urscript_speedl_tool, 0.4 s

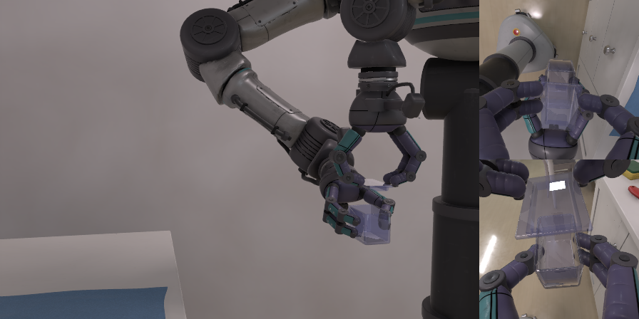R 132 137 546, 16 37 -91, -99 0 -17, 22, tips 0 -17 95, 8 16 96, -8 16 96. L 136 96 530, 1 100 -1, -98 1 -19, 24, tips 0 19 84, 8 -16 84, -8 -16 85. Camera 294, 0 12 99, 100 1 0

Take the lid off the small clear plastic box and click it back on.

speedl(in_tool([0.000, 0.000, 0.000, 0.00, 0.00, 0.00]), a=5) # right
rq_move(234) # right
set_thumb([0.000, 0.000, 0.000]) # right
set_index([0.000, 0.000, 0.000]) # right
set_middle([0.000, 0.000, 0.000]) # right
speedl(in_tool([0.023, 0.000, -0.037, 0.00, 0.00, 0.00]), a=5) # left
rq_move(228) # left
set_thumb([0.000, 0.000, 0.000]) # left
set_index([0.000, 0.000, 0.000]) # left
set_middle([0.000, 0.000, 0.000]) # left
